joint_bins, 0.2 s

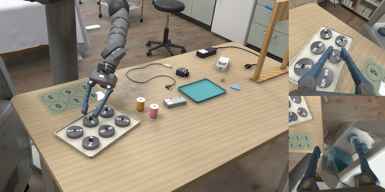R joints 84 3 77 87 50 129 45, 441 -615 278, 0 0 -100, 0 -100 0, 124. L joints 54 -17 -67 37 77 -40 -22, 613 -312 56, 28 -71 -64, -93 -37 0, 28. Camera 1366 -908 739, -54 65 -53, 74 67 7

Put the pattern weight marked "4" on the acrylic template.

128 128 128 128 128 128 128 255 127 124 130 119 132 131 117 57
